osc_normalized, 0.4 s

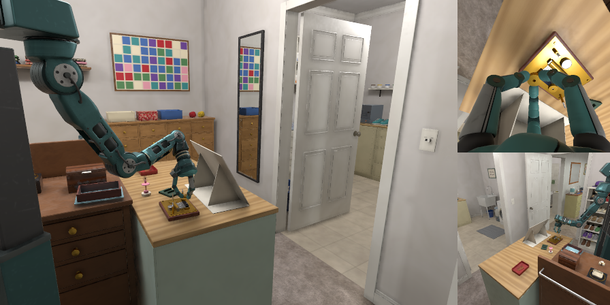R 478 -149 105, 2 0 -100, 44 90 1, 19, tips 0 -17 152, 16 9 152, -16 9 152. Base. Camera -422 -773 545, 88 41 -23, 43 -90 1

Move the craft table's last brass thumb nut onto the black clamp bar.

[0.161, 0.101, -0.017, 0.004, -0.001, -0.042, 0.95, 0.000, 0.000, 0.000, 0.000, 0.000, 0.000, 0.000, 0.000, 0.000, 0.000, 0.000, 0.000]
